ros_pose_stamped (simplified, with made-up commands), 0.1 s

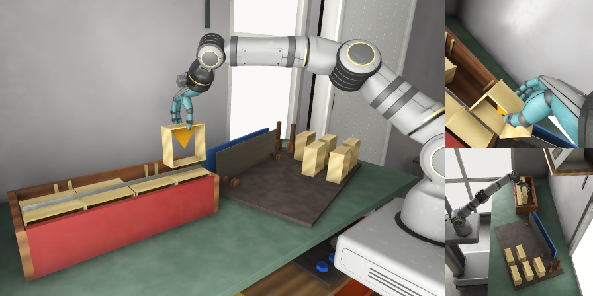R 601 272 250, 0 0 -100, 100 0 0, 38, tips 13 14 105, 20 65 105, 5 65 105. Base. Camera -67 687 428, 73 -61 -30, -63 -77 2
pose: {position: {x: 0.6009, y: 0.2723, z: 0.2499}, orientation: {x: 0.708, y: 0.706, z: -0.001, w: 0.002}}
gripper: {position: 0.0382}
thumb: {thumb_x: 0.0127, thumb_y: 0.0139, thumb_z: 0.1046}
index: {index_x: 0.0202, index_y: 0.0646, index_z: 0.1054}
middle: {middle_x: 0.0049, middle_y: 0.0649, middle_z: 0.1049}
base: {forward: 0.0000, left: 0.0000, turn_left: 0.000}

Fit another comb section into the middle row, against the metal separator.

pose: {position: {x: 0.6009, y: 0.2787, z: 0.2493}, orientation: {x: 0.708, y: 0.706, z: 0.001, w: 0.003}}
gripper: {position: 0.0238}
thumb: {thumb_x: 0.0134, thumb_y: 0.0210, thumb_z: 0.1037}
index: {index_x: 0.0200, index_y: 0.0609, index_z: 0.1050}
middle: {middle_x: 0.0055, middle_y: 0.0621, middle_z: 0.1046}
base: {forward: 0.0001, left: 0.0001, turn_left: 0.000}
